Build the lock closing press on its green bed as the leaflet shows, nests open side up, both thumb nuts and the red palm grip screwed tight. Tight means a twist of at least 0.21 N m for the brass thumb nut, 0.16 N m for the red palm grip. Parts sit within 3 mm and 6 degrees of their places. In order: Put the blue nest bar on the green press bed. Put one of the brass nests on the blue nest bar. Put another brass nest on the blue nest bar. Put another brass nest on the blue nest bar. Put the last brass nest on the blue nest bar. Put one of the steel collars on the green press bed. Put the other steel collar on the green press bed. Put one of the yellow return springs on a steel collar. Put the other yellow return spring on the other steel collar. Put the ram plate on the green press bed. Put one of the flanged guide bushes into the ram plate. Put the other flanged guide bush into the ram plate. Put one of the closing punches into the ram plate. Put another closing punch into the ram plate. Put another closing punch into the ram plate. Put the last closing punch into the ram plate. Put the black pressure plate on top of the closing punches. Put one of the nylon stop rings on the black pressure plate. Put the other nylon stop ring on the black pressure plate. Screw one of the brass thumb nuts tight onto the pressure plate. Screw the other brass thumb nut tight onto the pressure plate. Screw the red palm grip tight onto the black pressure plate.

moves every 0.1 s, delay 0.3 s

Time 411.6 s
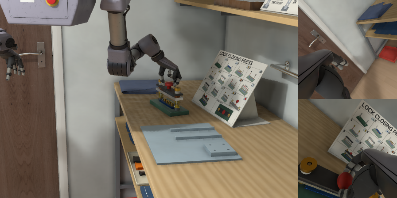C516 R524621734500600501598500518034t514524624i523573625m505573625r488543556l472540551e472583652 L347610713500600500479500402096t515512623i526395624m505394625r484394622l460398603e309569615

R503499501499521499500
R502499501499520499500
R502499501499520500500
R503499501499520500500
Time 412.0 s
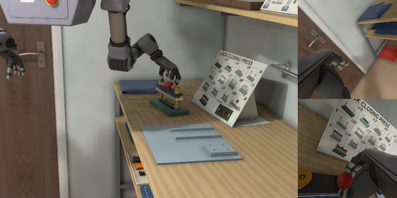C516 R524622734500600501599501488034t514524624i523573625m505572625r488543556l472540551e472579659 L347610713500600500479500402096t515512623i526395624m505394625r484394622l460398603e309568615

R503499501499520500500
R503499501499521500500
R503499500499521500500
R502499500499519500500
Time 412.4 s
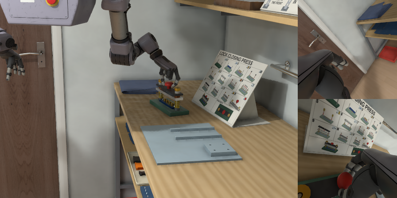C516 R524622734500600501591500459034t514524624i523573625m505573625r488543556l472540551e474574666 L347610713500600500479500402096t515512623i526395624m505394625r484394622l460398603e309568615

R502499500499512500500
hold
hold
hold
